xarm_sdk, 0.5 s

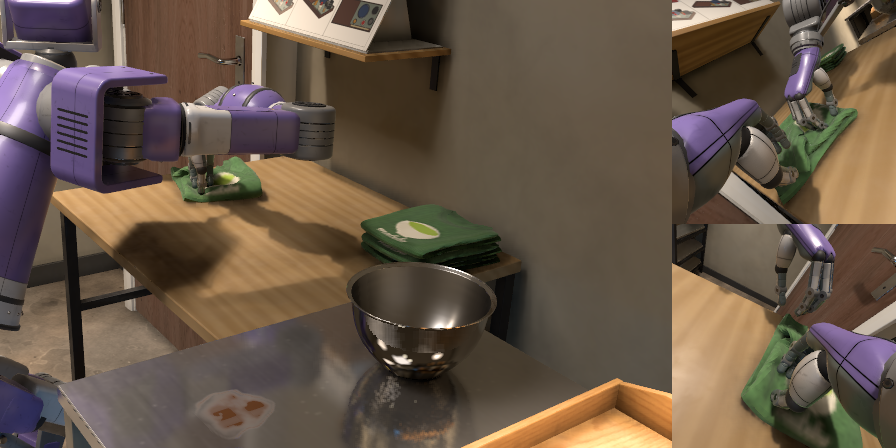R 489 27 25, 0 0 -100, 60 80 1, 24, tips 15 27 124, 21 66 125, 4 66 125, -12 67 122. L 523 150 65, 19 -36 -91, -40 82 -40, 28, tips 15 -25 124, 21 -68 126, 4 -68 125, -13 -68 122. Base. Camera -787 -1171 628, 78 51 -36, 57 -82 5
right.set_servo_cartesian([488.8, 27.4, 25.1, 179.7, 0.0, 142.9])
right.set_gripper_position(217)
right.move_thumb(14.8, 26.9, 124.1)
right.move_index(21.2, 66.3, 125.4)
right.move_middle(4.1, 66.4, 125.4)
right.move_ring(-12.4, 67.1, 121.6)
left.set_servo_cartesian([523.1, 149.9, 64.7, -156.1, 0.6, -154.0])
left.set_gripper_position(245)
left.move_thumb(14.8, -25.5, 124.3)
left.move_index(20.5, -68.0, 125.6)
left.move_middle(3.9, -68.3, 125.3)
left.move_ring(-12.7, -68.5, 121.7)
base.move(0.0, 0.0, 0.0)

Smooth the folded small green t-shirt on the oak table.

right.set_servo_cartesian([488.8, 27.3, 24.7, 179.7, 0.0, 142.9])
right.set_gripper_position(224)
right.move_thumb(15.8, 26.9, 125.1)
right.move_index(21.3, 66.4, 125.4)
right.move_middle(4.1, 67.1, 125.2)
left.set_servo_cartesian([510.0, 142.2, 65.8, -154.4, 0.1, -134.0])
left.move_thumb(14.7, -25.6, 124.3)
left.move_index(20.5, -68.0, 125.7)
left.move_middle(3.9, -68.0, 125.2)
left.move_ring(-12.8, -68.5, 121.7)
base.move(-0.1, -0.1, 0.0)
